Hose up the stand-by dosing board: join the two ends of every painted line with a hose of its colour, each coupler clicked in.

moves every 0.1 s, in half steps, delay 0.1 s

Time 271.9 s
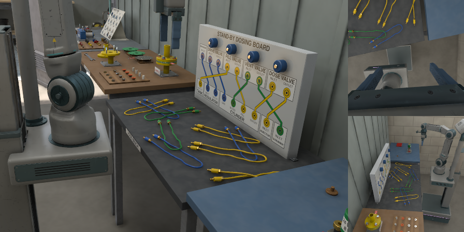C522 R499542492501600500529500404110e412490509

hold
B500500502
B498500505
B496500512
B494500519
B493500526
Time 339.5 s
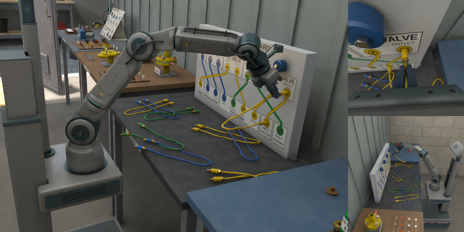C522 R596591535558577527542500409004e476553539

hold
hold
hold
hold
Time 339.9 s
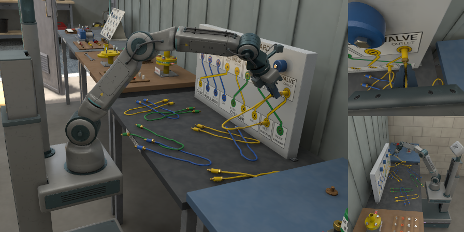C522 R596591535558577527542500409004e476553539

hold
hold
hold
hold
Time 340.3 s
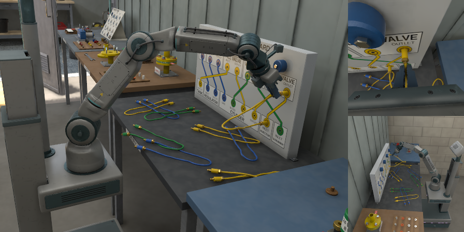C522 R596591535558577527542500409004e476553539

hold
hold
hold
hold
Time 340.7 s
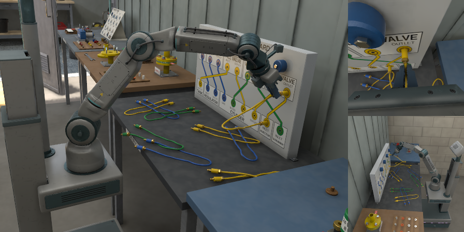C522 R596591535558577527542500409004e476553539

hold
hold
hold
hold
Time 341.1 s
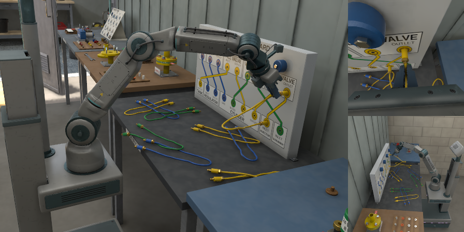C522 R596591535558577527542500409004e476553539

hold
hold
hold
hold
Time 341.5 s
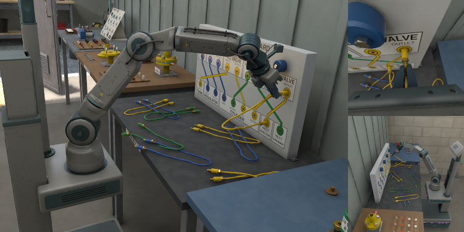C522 R596591535558577527542500409004e476553539

hold
hold
hold
hold
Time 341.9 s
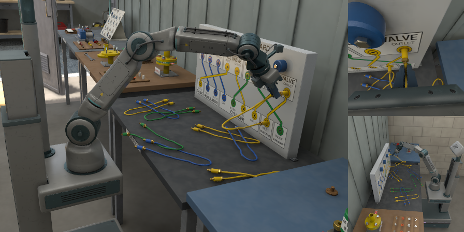C522 R596591535558577527542500409004e476553539

hold
hold
hold
hold
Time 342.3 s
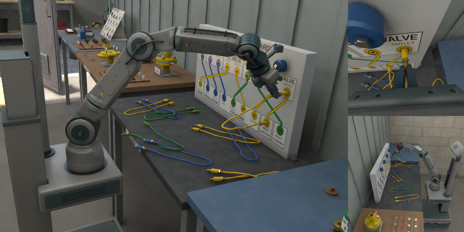C522 R596591535558577527542500409004e476553539

hold
hold
hold
hold
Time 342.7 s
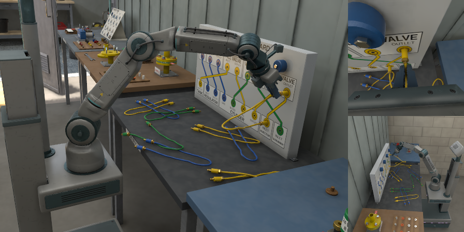C522 R596591535558577527542500409004e476553539

hold
hold
hold
hold
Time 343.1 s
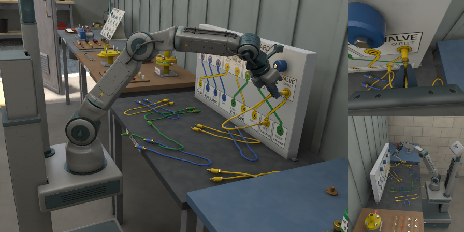C522 R596591535558577527542500409004e476553539

hold
hold
hold
hold
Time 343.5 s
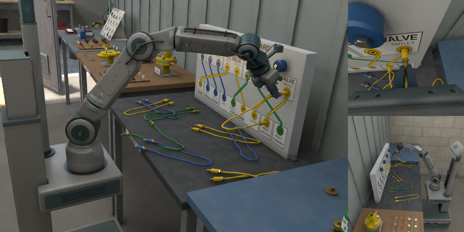C522 R596591535558577527542500409004e476553539

hold
hold
hold
hold
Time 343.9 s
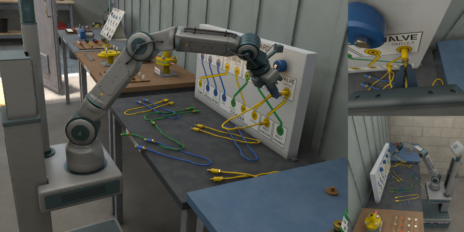C522 R596591535558577527542500409004e476553539

hold
hold
hold
hold
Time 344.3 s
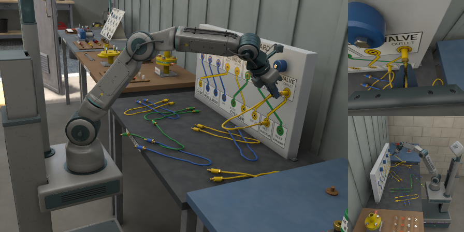C522 R596591535558577527542500409004e476553539

hold
hold
hold
hold
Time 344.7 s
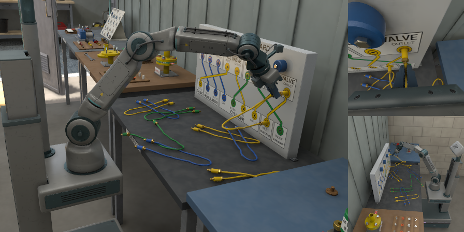C522 R596591535558577527542500409004e476553539

hold
hold
hold
hold
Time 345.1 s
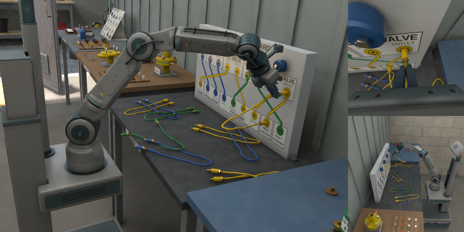C522 R596591535558577527542500409004e476553539

hold
hold
hold
hold
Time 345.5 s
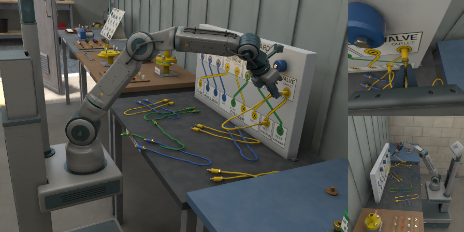C522 R596591535558577527542500409004e476553539

hold
hold
hold
hold
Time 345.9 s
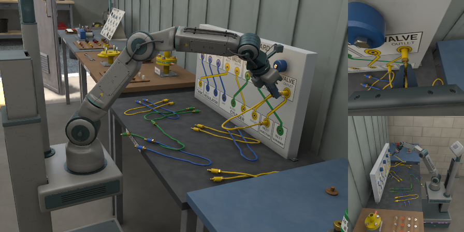C522 R596591535558577527542500409004e476553539

hold
hold
hold
hold
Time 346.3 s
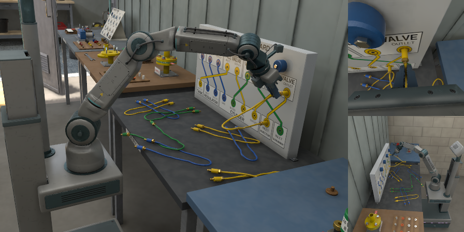C522 R596591535558577527542500409004e476553539

hold
hold
hold
hold
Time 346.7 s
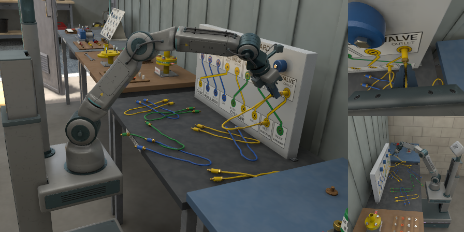C522 R596591535558577527542500409004e476553539

hold
hold
hold
hold
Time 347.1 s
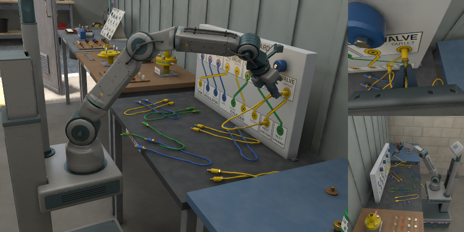C522 R596591535558577527542500409004e476553539

hold
hold
hold
hold
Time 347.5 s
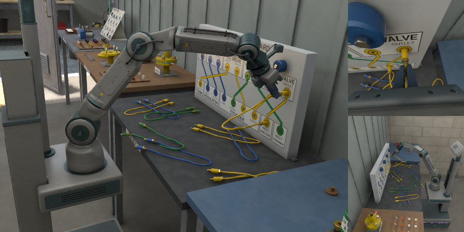C522 R596591535558577527542500409004e476553539

hold
hold
hold
hold
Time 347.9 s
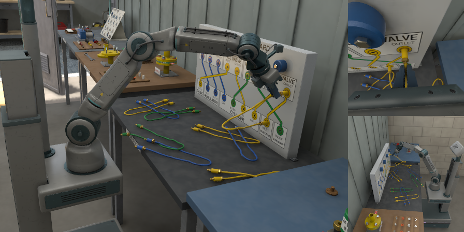C522 R596591535558577527542500409004e476553539

hold
hold
hold
hold
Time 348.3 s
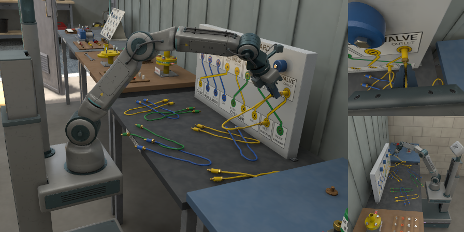C522 R596591535558577527542500409004e476553539

hold
hold
hold
hold
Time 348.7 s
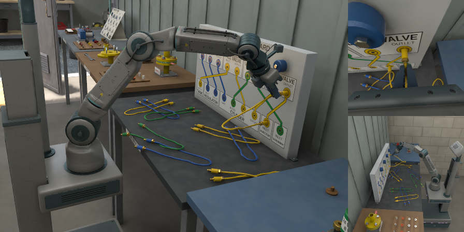C522 R596591535558577527542500409004e476553539

hold
hold
hold
hold
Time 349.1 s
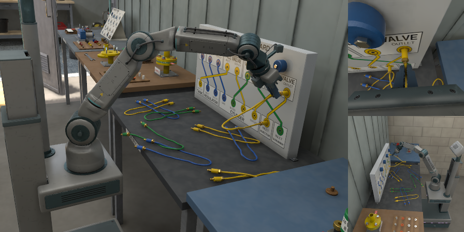C522 R596591535558577527542500409004e476553539

hold
hold
hold
hold
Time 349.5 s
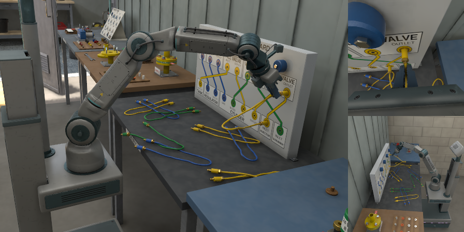C522 R596591535558577527542500409004e476553539

hold
hold
hold
hold
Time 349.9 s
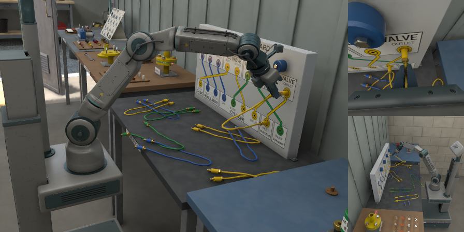C522 R596591535558577527542500409004e476553539

hold
hold
hold
hold
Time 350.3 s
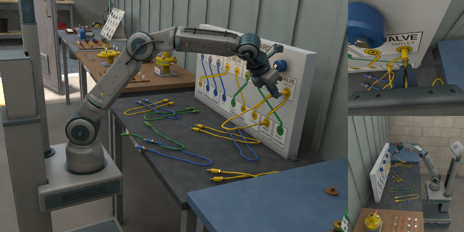C522 R596591535558577527542500409004e476553539

hold
hold
hold
hold
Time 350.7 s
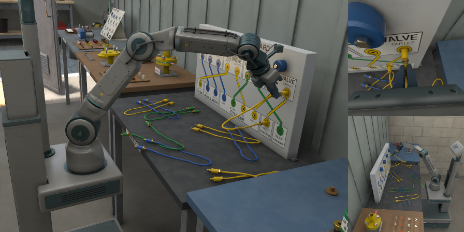C522 R596591535558577527542500409004e476553539

hold
hold
hold
hold
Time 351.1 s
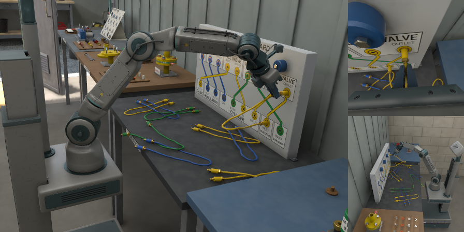C522 R596591535558577527542500409004e476553539

hold
hold
hold
hold
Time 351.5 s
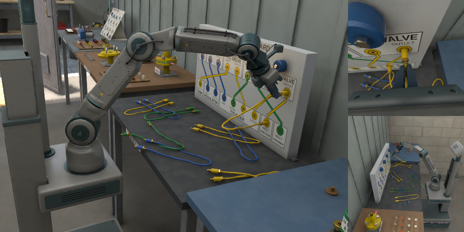C522 R596591535558577527542500409004e476553539

hold
hold
hold
hold
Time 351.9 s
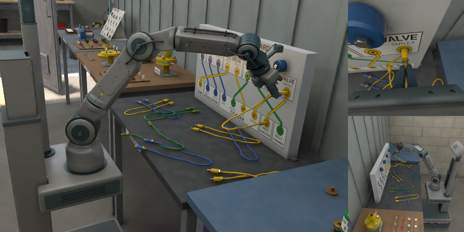C522 R596591535558577527542500409004e476553539

hold
hold
hold
hold
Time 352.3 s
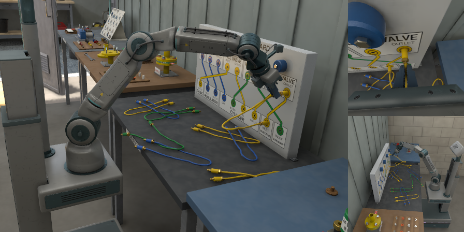C522 R596591535558577527542500409004e476553539

hold
hold
hold
hold
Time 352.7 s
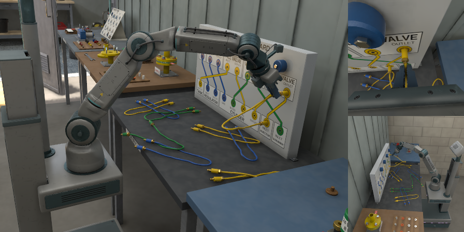C522 R596591535558577527542500409004e476553539

hold
hold
hold
hold
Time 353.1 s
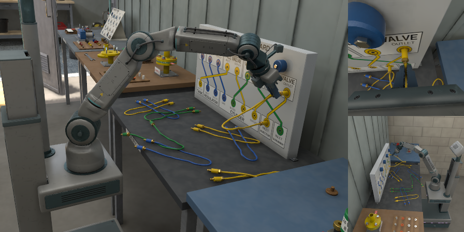C522 R596591535558577527542500409004e476553539

hold
hold
hold
hold
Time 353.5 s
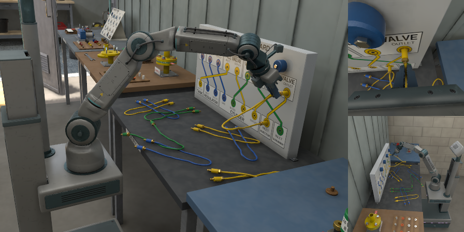C522 R596591535558577527542500409004e476553539

hold
hold
hold
hold
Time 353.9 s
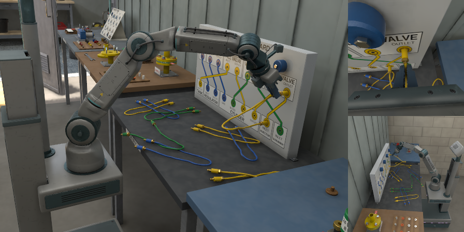C522 R596591535558577527542500409004e476553539

hold
hold
hold
hold
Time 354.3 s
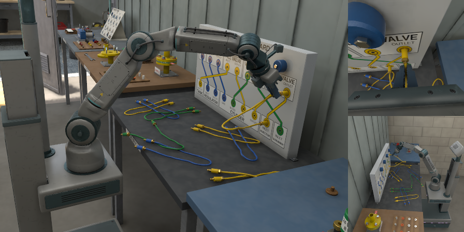C522 R596591535558577527542500409004e476553539

hold
hold
hold
hold
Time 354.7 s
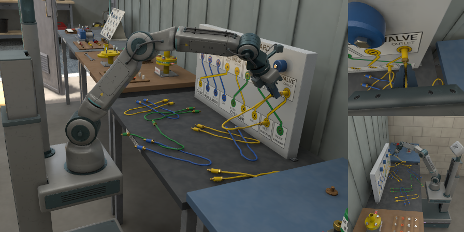C522 R596591535558577527542500409004e476553539

hold
hold
hold
hold
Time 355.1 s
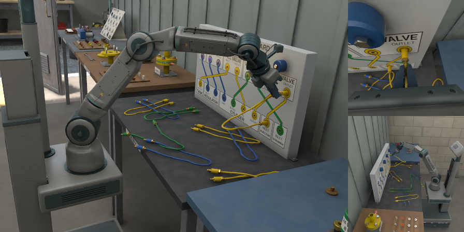C522 R596591535558577527542500409004e476553539

hold
hold
hold
hold
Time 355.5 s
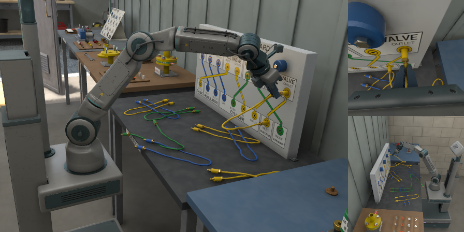C522 R596591535558577527542500409004e476553539

hold
hold
hold
hold
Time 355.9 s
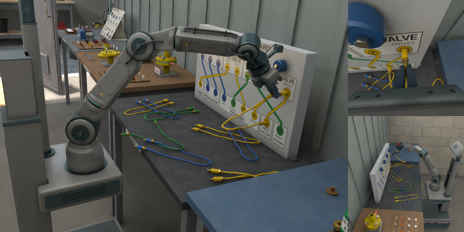C522 R596591535558577527542500409004e476553539

hold
hold
hold
hold
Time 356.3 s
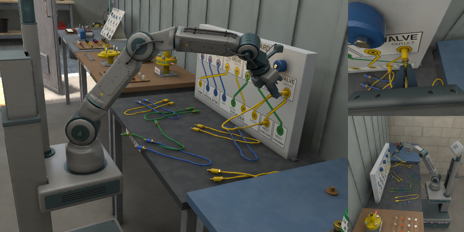C522 R596591535558577527542500409004e476553539

hold
hold
hold
hold
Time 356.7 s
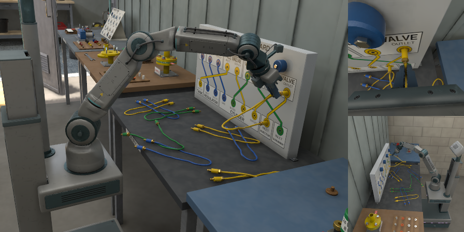C522 R596591535558577527542500409004e476553539

hold
hold
hold
hold
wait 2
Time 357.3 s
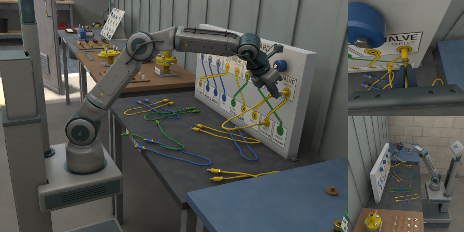C522 R596591535558577527542500409004e476553539

hold
hold
hold
hold
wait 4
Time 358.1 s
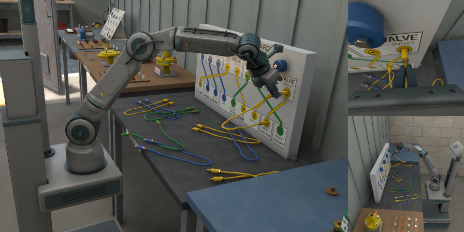C522 R596591535558577527542500409004e476553539

hold
hold
hold
hold
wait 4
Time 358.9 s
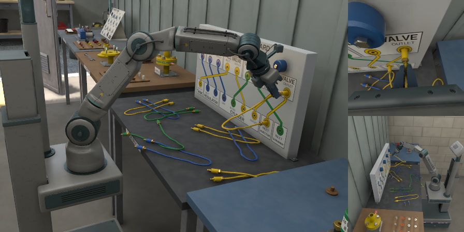C522 R596591535558577527542500409004e476553539

hold
R502500502500500500540
R502500502500500500540
R502500500500500500539
hold
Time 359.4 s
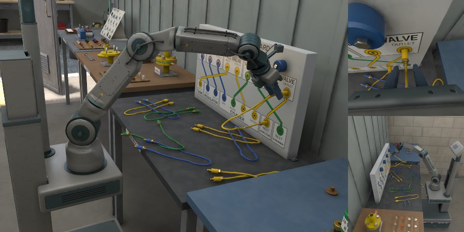C522 R596591536558577527542500409044e476553539

R500494500
R500464500500496500500
R498428500500488500494
R484412493500482500500
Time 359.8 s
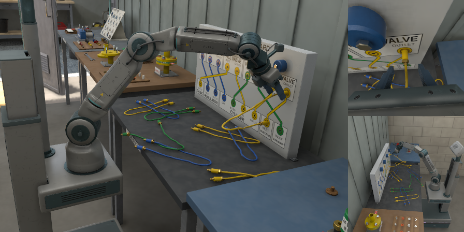C522 R596589536558577527543500410056e477554539

R467424488500476500486
R441472478500476500500
R418524475500476502493
R402560490500472502500
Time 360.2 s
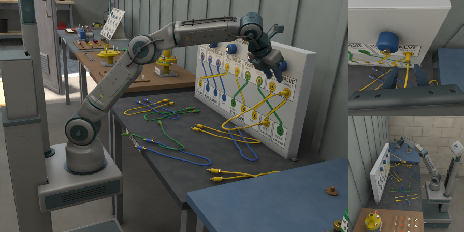C522 R590575533554577535555499417037e476554534

R398566509500466502497
R402562528500462500500
R408556542500460502500
R414550551500458502500
